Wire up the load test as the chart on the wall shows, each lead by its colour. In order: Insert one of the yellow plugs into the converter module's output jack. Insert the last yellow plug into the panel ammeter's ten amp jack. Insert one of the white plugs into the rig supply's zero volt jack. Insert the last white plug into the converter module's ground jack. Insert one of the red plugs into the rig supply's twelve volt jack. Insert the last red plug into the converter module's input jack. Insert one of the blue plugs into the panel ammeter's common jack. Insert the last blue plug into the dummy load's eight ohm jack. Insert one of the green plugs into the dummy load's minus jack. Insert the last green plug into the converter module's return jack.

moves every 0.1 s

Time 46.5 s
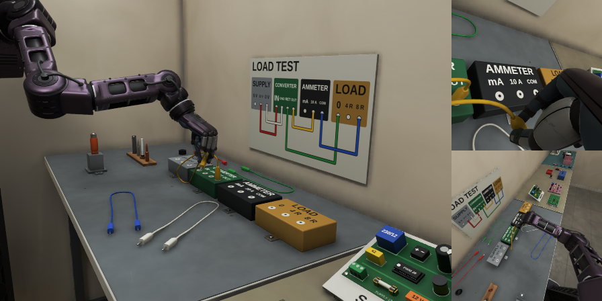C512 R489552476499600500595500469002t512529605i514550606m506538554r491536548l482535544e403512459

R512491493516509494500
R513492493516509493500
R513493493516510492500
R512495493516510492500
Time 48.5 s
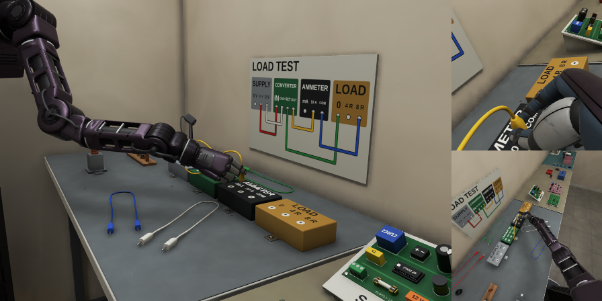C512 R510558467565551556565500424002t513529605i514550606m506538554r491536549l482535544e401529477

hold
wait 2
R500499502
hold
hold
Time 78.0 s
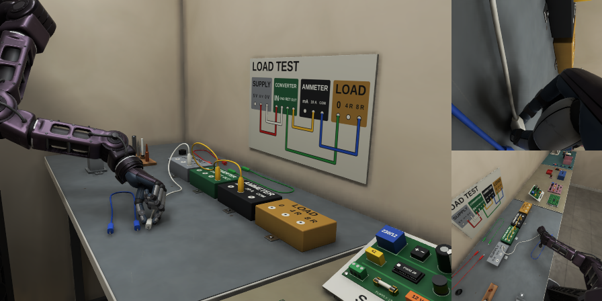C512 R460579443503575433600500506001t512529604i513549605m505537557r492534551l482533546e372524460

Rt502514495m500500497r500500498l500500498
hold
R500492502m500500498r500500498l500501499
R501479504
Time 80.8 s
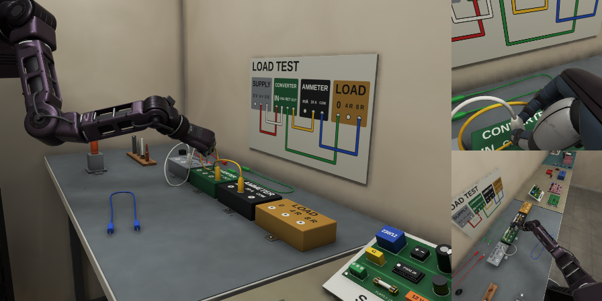C512 R488554506511571570599500484001t512529604i515549605m506538553r492536547l482535543e393532477

R502514508508501498500
R500508504
hold
R499499501500500500500
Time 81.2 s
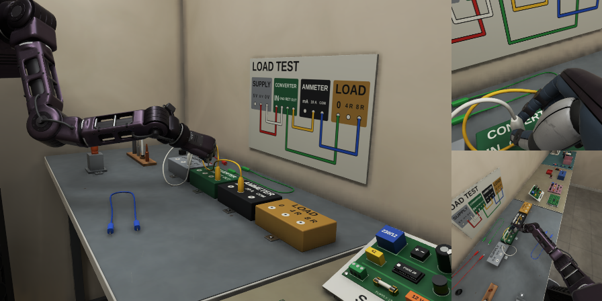C512 R489557508512567573599500484001t512529604i515549605m506538553r492536547l482535543e393534480

hold
hold
hold
R498503499500500503500
R496506498500500506500
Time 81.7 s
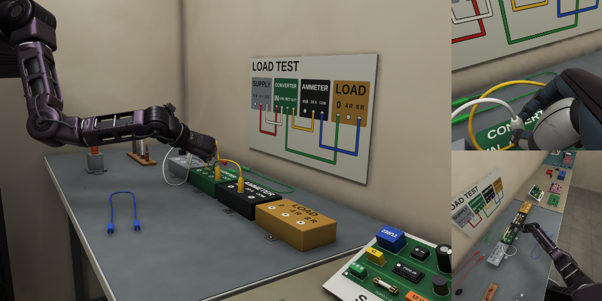C512 R488558508511567573599501484001t512529604i515549605m506538553r492536547l482535543e393533479

R495508498500500508500
R496508498500500507500
R497505499
R498502500499500502500
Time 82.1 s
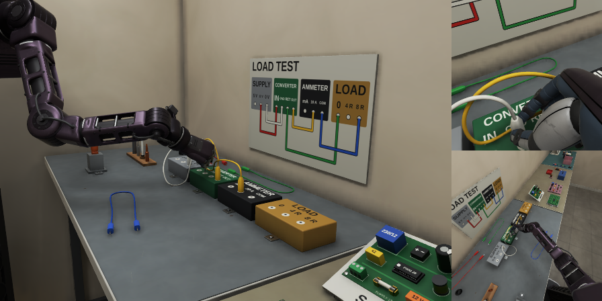C512 R487561506506568573598510484001t512529604i515549605m506538553r492536547l482535543e394532478

hold
R500499501
hold
hold
R499501501
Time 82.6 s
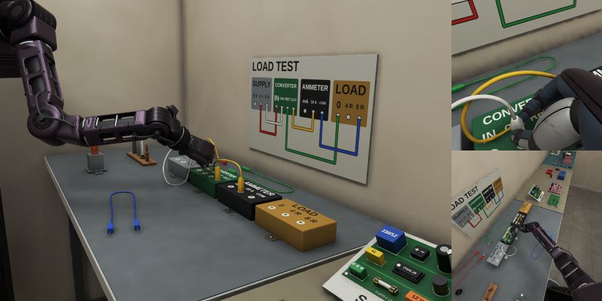C512 R487561506505568573598510484001t512529604i515549605m506538553r492536547l482535543e394532478

R499502502
R499504502
hold
R499502501
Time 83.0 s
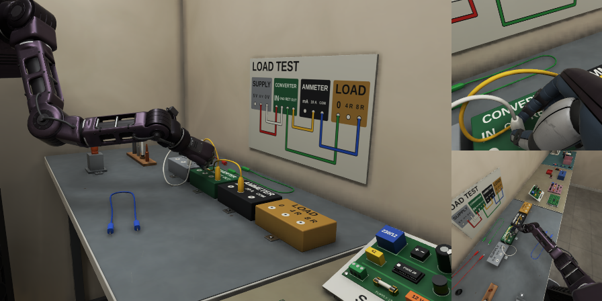C512 R487562506505568573598510484001t512529604i515549605m506538553r492536547l482535543e394533479

hold
hold
hold
R500502501
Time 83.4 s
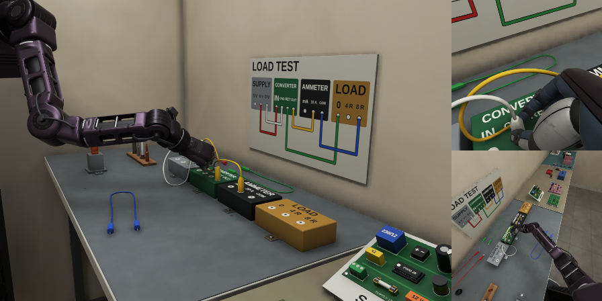C512 R487562506505568573598510484001t512529604i515549605m506538553r492536547l482535543e394533479

hold
R499503502
R499504502
R499506502
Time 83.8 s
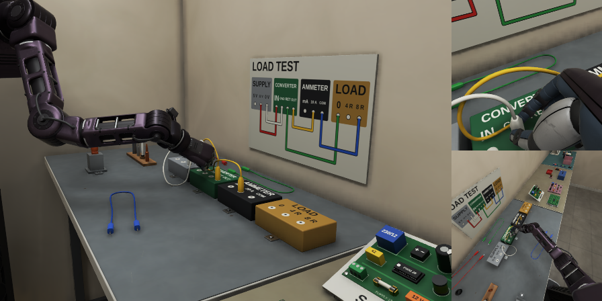C512 R487563506505568573598510484001t513529604i515549605m506538553r492536547l482535543e394533479

R499506502
hold
hold
hold
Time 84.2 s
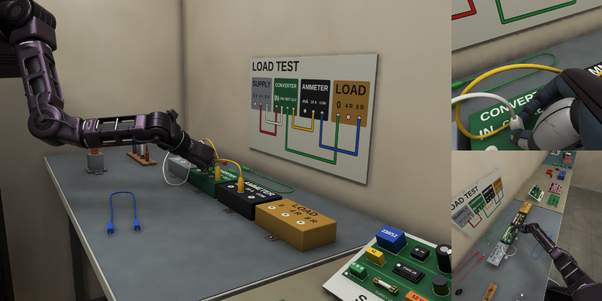C512 R487563506505568573598510484001t513529604i515548605m506538553r492536547l482535543e394533479

R499501502t501513496i501487495m500500501
R499499502499500500500t500507498i500494497m500499504r500500502l500500502
R499496502495500500500t500499500i499501500m500498507r500497505l501498506
R499494503490500500500t500497500i499504500m500500505r500499504
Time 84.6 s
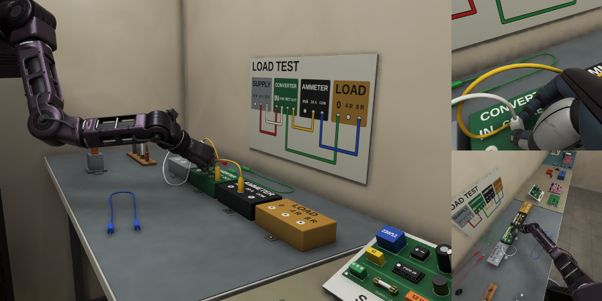C512 R487563506505569572598510483002t513529604i515549605m506537555r492536548l482535544e394533479

R500492503484500501500i498504500m500500505r500499503l500499503
R500490503481499501500t500497501i498503500m500500504r500500502l500500502
R500491504480499501500t500499500i499501500
R500493505480499501500r500500502
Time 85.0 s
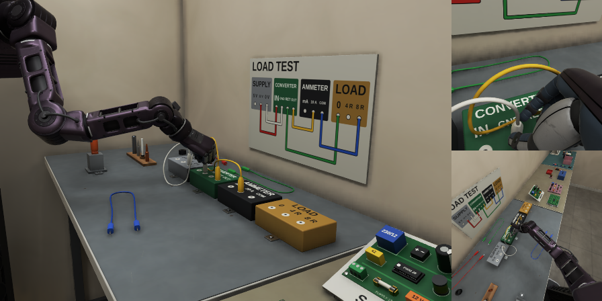C512 R487560507504585553598507482007t512525605i513554605m506536562r492534553l482533549e396531477

R500493505479499501500t500501500r500500502l500500501
R500494504480499501500
R500494505480499501500
R500495505480498501500r500500501
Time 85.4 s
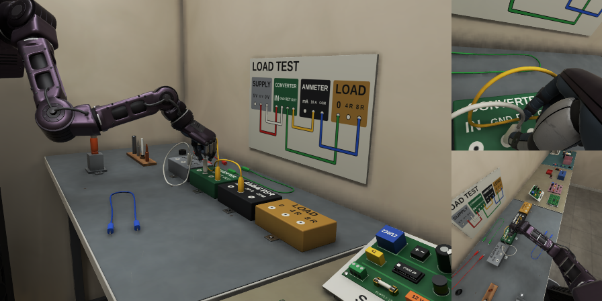C512 R487559507503596527598503482006t512526604i513553605m506536563r492534555l482533550e400529477

R500495505482498501500
R500496504486499501500
R500497503492499501500
hold
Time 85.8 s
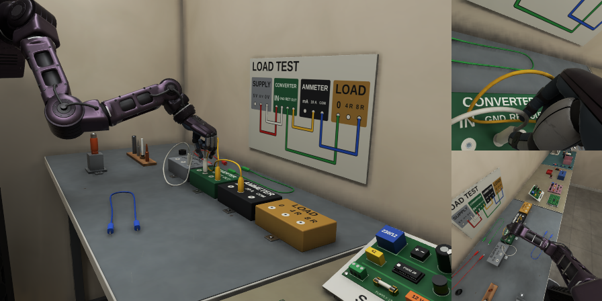C512 R487557508501600508599500483006t512526604i513553605m506536563r492534556l482533550e404527477

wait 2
R499500501
hold
R499501501
hold
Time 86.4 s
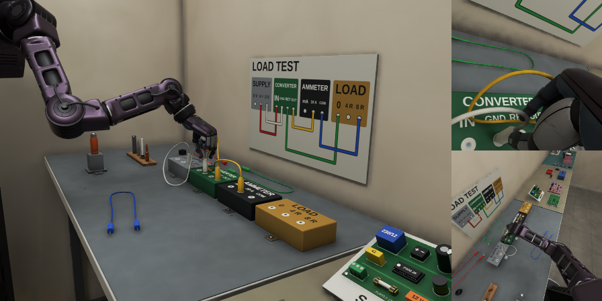C512 R487557508501600507599500484006t512526604i513553605m506536563r492534556l482533550e405527477

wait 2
R498500501
R497500501t500505500i500495500
R497500500
R498499500t500505500i500495500
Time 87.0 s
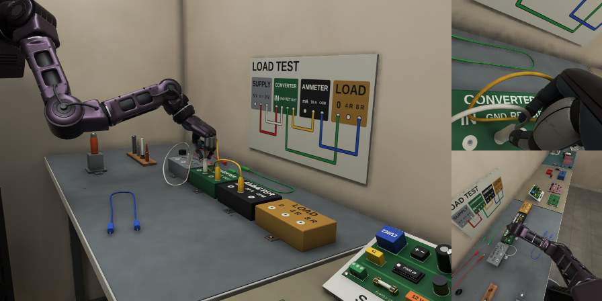C512 R487558508501600507599500484001t513529605i513550605m506536563r492534556l482533550e404527477

Rt500505500i501495500
Rt500505500i501495500
Rt500505500i501495500
Rt500506500i501494499
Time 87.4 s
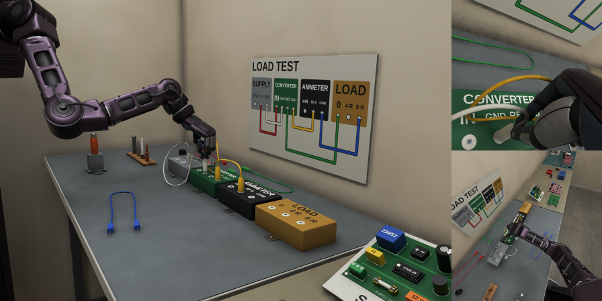C512 R487557507501600507599500484000t513533605i514546606m506536563r492534556l482533550e404527477

Rt500507499i501493498
Rt500508499i501495499
Rt501513495i502487495m500500499r500500499l500500499
Rt502520491i504477490m500500497r500500497l501500498
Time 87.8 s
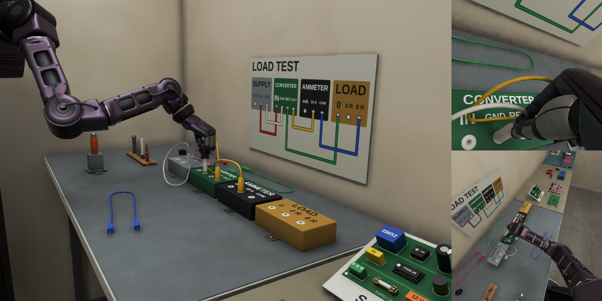C512 R487557507501600507599500484000t513535606i514547607m506536563r492534556l482533550e404527477

Rt502526489i505472487
Rm500500497l501500498
R499504501m500500497r500500498l501500498
R499507502r500500498
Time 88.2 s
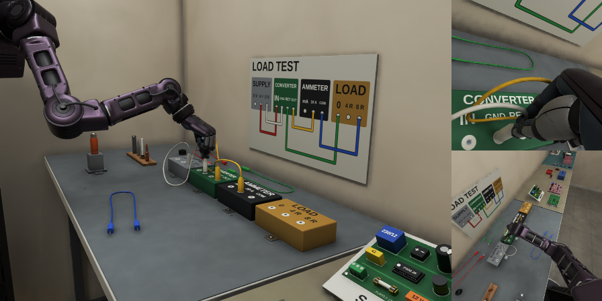C512 R487557508501600507599500484000t513535606i513546606m506536559r492534552l483533547e404527477

R499510502m500500497r500500498l500500498
R499513501r500500498l500500498
R499516500m500500497r500500498
R499518500r500500498l500500498
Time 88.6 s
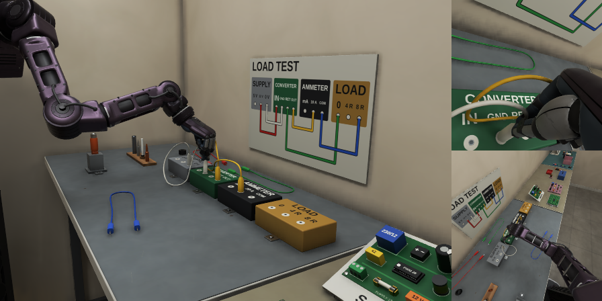C512 R487559508502600507599499484000t513535606i513546606m506536555r492534550l483533545e403528478

Rm500500498r500501498
Rt502525489i505474487m500501499r500500499
R500509501t501516493i503482492m500500501r500500501l500500501
R499504500t501499498i501498498m500500505r500500503l500500503
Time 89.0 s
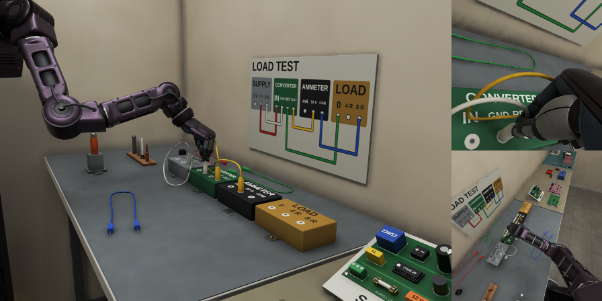C512 R487559508502600507599499484000t513536606i514547607m506537554r492534549l482533544e403528478

R500501501t500487499i499509499r500500506l500500505
R499498501t499485499i499511499m500500505
R499496501t499485499i498512499m500500505l500500503
Rt500494500i499505500m500500502r500500502
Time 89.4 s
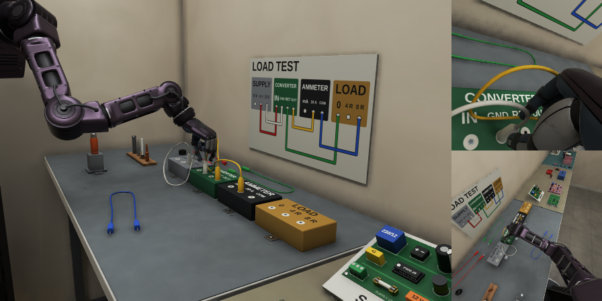C512 R487559508501600507599500484009t513524604i514555605m506537560r492534554l482533549e403528477

R498498501t500499500i499501500m500500502l500500501
hold
Ri500499500
R499498501500500497500
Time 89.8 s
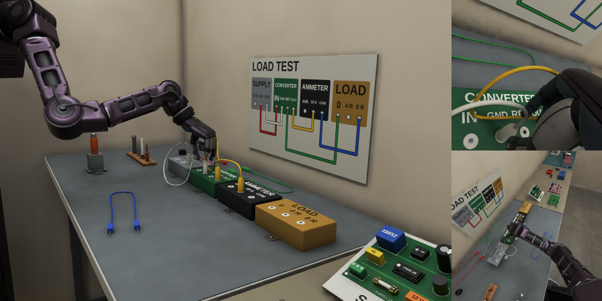C512 R487559508501600507599500484014t513521604i513558605m506536562r492534556l482533550e403528477

R498494501499500492500
R497489502499500487500
R497486504499500483500
R497483508499500480500
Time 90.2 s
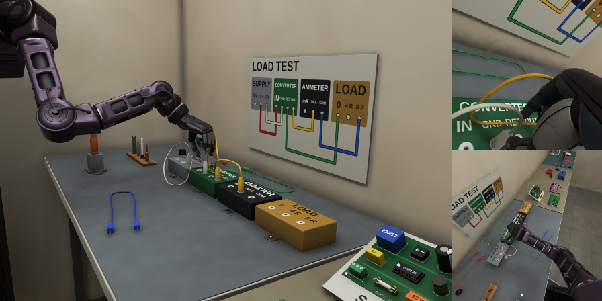C512 R487555508516598506597485484014t513521604i513558605m506536562r492534556l482533550e398530477

R496480513498500480500
R496479524494499483500
R497479539488497490500
R499483550485496498500
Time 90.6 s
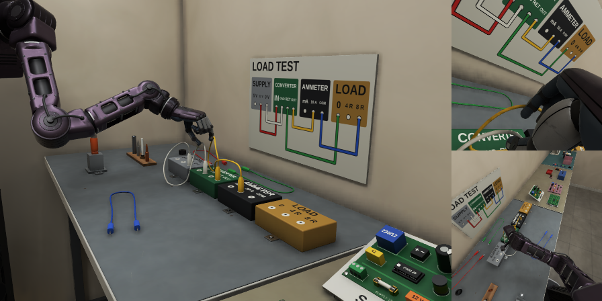C512 R486547517538592499592462488014t513521604i513558605m506536562r492534556l482533550e394535482

R500489554484495506500
R501496552485496510500e521510565
R501501546487496512500e500517594
R498505546488495512500e490511602
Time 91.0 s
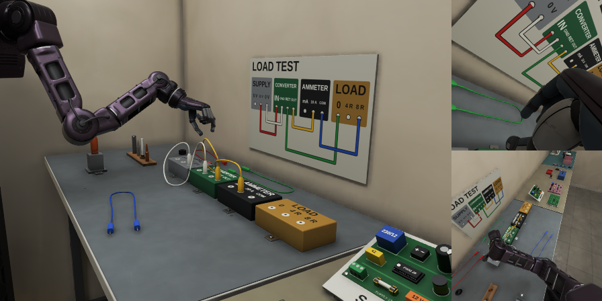C512 R486544536529594482596471500014t513521604i513558605m506536562r492534556l482533550e401538507

R498508549487493512500e495497588
R499512550486493512500e500488570
R500517551485492511500e500483561
R499522552484491510500e498481553
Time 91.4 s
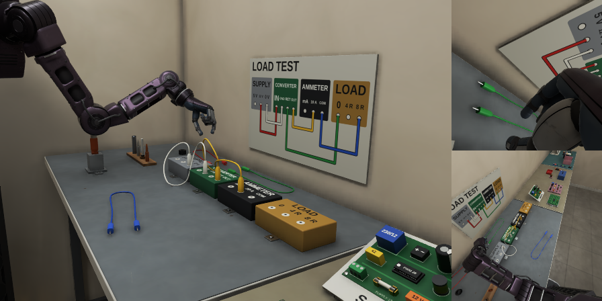C512 R485549555515593466598489513014t513521604i513558605m506536562r492534556l482533550e400535538

R498529551484489507500e500483538
R497534545485489504500
R497535531488490500500
R498531517491492499500e506498497
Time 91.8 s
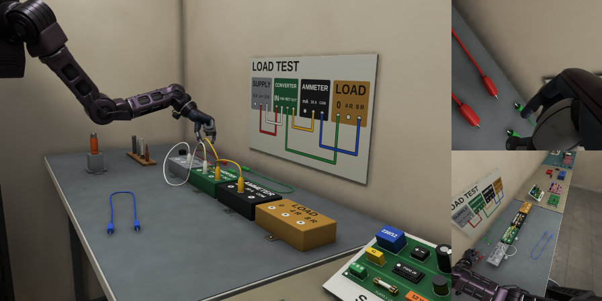C512 R485561573516584448596500529013t513521604i513558605m506536562r492534556l482533550e400529549

R498520506
R499507500499499499500
hold
hold
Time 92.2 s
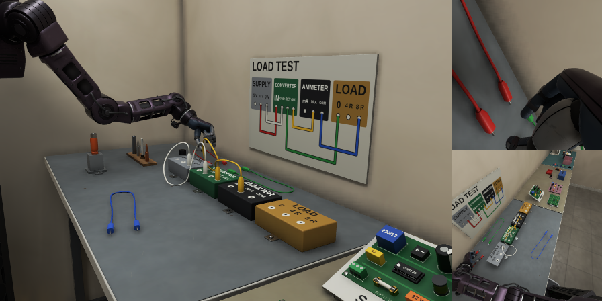C512 R485567574519582445595500532013t513521604i513558605m506536562r492534556l482533550e401529548

hold
R499500500
R499502500
R500511501500499500500
